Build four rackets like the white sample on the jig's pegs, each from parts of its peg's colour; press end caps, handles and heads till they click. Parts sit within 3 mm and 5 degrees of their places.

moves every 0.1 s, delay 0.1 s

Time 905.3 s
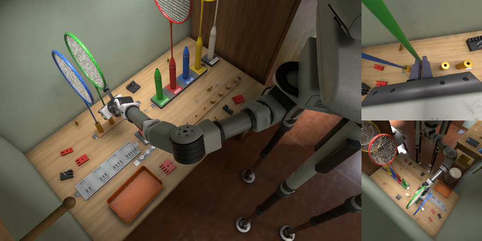C559 R413741411443571543561501579005e504664328

R500471500
R500475500
R500481500
R500489500
hold
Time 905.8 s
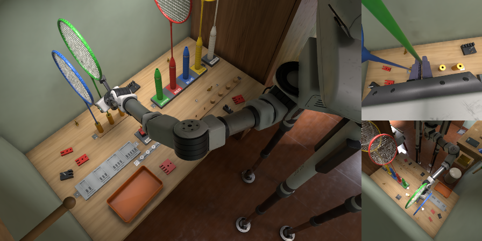C559 R413728411443571543561501579005e506655327

hold
hold
R505496503500499500500
R512491506500498500500
R523483512500497500500
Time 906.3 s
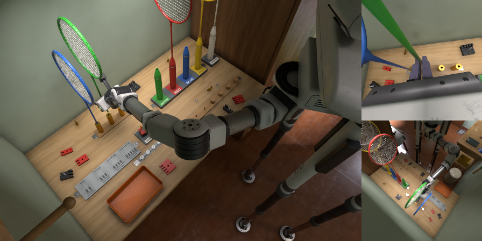C559 R414727412443571542560501580005e506654327

R532478517500496500500
R538473521500496500500
R540469523500497500500
R540467525e506489497
R539466526e504495497
